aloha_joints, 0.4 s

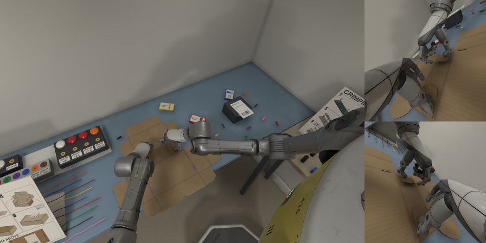R joints 15 22 -39 97 10 -48 22, 623 -106 23, 18 9 -98, 87 44 20, 26, tips 15 22 122, 16 81 124, 7 47 80, -11 43 71. L joints 40 26 -59 82 58 -35 -14, 656 1 22, 9 -18 -98, -44 87 -20, 26, tips 15 -22 122, 17 -81 123, 6 -47 80, -11 -44 71. Torso joints 893. Base. Camera 224 261 927, 40 -46 -79, -74 -67 2
[0.696, 0.461, -1.023, 1.432, 1.018, -0.606, -0.249, 0.25, 0.015, -0.022, 0.122, 0.017, -0.081, 0.123, 0.006, -0.047, 0.080, -0.011, -0.044, 0.071, 0.266, 0.376, -0.675, 1.690, 0.169, -0.834, 0.384, 0.25, 0.015, 0.022, 0.122, 0.016, 0.081, 0.124, 0.007, 0.047, 0.080, -0.011, 0.043, 0.071, 0.893, 0.000, 0.000, 0.000]

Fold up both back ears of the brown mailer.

[0.676, 0.610, -0.974, 1.675, 1.009, -0.701, -0.163, 0.27, 0.014, -0.019, 0.122, 0.017, -0.082, 0.123, 0.006, -0.047, 0.080, -0.011, -0.044, 0.072, 0.220, 0.468, -0.653, 1.953, 0.206, -0.995, 0.400, 0.28, 0.014, 0.020, 0.123, 0.017, 0.081, 0.123, 0.007, 0.047, 0.080, -0.011, 0.043, 0.071, 0.893, 0.000, 0.000, 0.000]
